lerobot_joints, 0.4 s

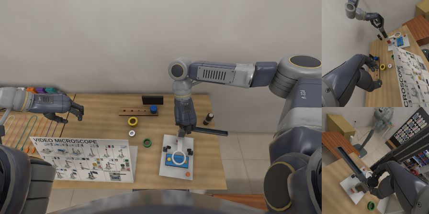R joints 23 79 -103 88 108 -99 -126, 335 -102 303, 1 0 -100, -98 -22 -1, 30, tips 14 23 124, 24 68 125, 6 68 125, -9 40 58, -21 40 52. L joints 95 45 -64 108 87 -108 -62, 323 333 371, 0 -1 -100, -36 93 -1, 34, tips 15 -22 124, 24 -71 126, 6 -71 125, -10 -40 66, -21 -39 60. Torso joints 830. Base. Head 0 60. Camera 100 3 854, 49 0 -87, 0 -100 0
{"right_j1.pos": 23.1, "right_j2.pos": 78.7, "right_j3.pos": -102.9, "right_j4.pos": 88.3, "right_j5.pos": 107.9, "right_j6.pos": -98.6, "right_j7.pos": -126.0, "right_grip.pos": 31, "right_thumb_x.pos": 14.3, "right_thumb_y.pos": 23.4, "right_thumb_z.pos": 123.9, "right_index_x.pos": 23.9, "right_index_y.pos": 68.0, "right_index_z.pos": 125.1, "right_middle_x.pos": 5.9, "right_middle_y.pos": 68.5, "right_middle_z.pos": 125.0, "right_ring_x.pos": -9.4, "right_ring_y.pos": 40.2, "right_ring_z.pos": 57.9, "right_little_x.pos": -21.3, "right_little_y.pos": 40.4, "right_little_z.pos": 52.4, "left_j1.pos": 94.9, "left_j2.pos": 45.2, "left_j3.pos": -63.9, "left_j4.pos": 108.1, "left_j5.pos": 86.7, "left_j6.pos": -107.9, "left_j7.pos": -62.1, "left_grip.pos": 35, "left_thumb_x.pos": 15.2, "left_thumb_y.pos": -22.1, "left_thumb_z.pos": 124.5, "left_index_x.pos": 24.1, "left_index_y.pos": -71.3, "left_index_z.pos": 125.7, "left_middle_x.pos": 6.1, "left_middle_y.pos": -71.0, "left_middle_z.pos": 124.7, "left_ring_x.pos": -9.8, "left_ring_y.pos": -39.8, "left_ring_z.pos": 66.1, "left_little_x.pos": -21.5, "left_little_y.pos": -38.8, "left_little_z.pos": 59.7, "t1.pos": 829.7, "forward.pos": 0.0, "left.pos": 0.0, "turn_left.pos": 0.0, "pan.pos": 0.0, "tilt.pos": 60.3}

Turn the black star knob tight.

{"right_j1.pos": 42.3, "right_j2.pos": 74.7, "right_j3.pos": -101.7, "right_j4.pos": 96.3, "right_j5.pos": 110.1, "right_j6.pos": -79.3, "right_j7.pos": -92.5, "right_grip.pos": 15, "right_thumb_x.pos": 16.2, "right_thumb_y.pos": 32.4, "right_thumb_z.pos": 121.9, "right_index_x.pos": 23.6, "right_index_y.pos": 64.4, "right_index_z.pos": 124.2, "right_middle_x.pos": 5.9, "right_middle_y.pos": 64.5, "right_middle_z.pos": 123.9, "right_ring_x.pos": -10.4, "right_ring_y.pos": 41.9, "right_ring_z.pos": 57.3, "right_little_x.pos": -21.3, "right_little_y.pos": 41.5, "right_little_z.pos": 51.3, "left_j1.pos": 95.1, "left_j2.pos": 45.1, "left_j3.pos": -64.0, "left_j4.pos": 108.1, "left_j5.pos": 86.6, "left_j6.pos": -108.0, "left_j7.pos": -62.3, "left_grip.pos": 35, "left_thumb_x.pos": 14.5, "left_thumb_y.pos": -22.1, "left_thumb_z.pos": 124.7, "left_index_x.pos": 24.0, "left_index_y.pos": -71.2, "left_index_z.pos": 125.8, "left_middle_x.pos": 6.0, "left_middle_y.pos": -71.8, "left_middle_z.pos": 124.7, "left_ring_x.pos": -9.8, "left_ring_y.pos": -39.8, "left_ring_z.pos": 66.1, "left_little_x.pos": -21.2, "left_little_y.pos": -38.8, "left_little_z.pos": 59.7, "t1.pos": 830.4, "forward.pos": 0.1, "left.pos": -0.1, "turn_left.pos": 0.0, "pan.pos": 0.1, "tilt.pos": 60.2}
